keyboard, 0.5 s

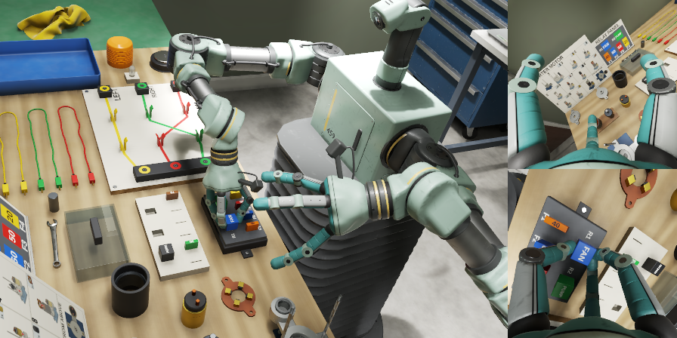R 76 913 867, 13 94 -31, -92 0 -38, 14, tips 0 -35 145, 5 3 146, -5 3 145. L 122 603 598, -94 35 1, -1 -6 100, 142, tips 0 82 147, 71 -41 147, -71 -41 147. Base. Camera 971, 10 65 75, 99 -16 0

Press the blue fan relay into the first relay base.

R> f10 w1 z15 middle 0 0 1
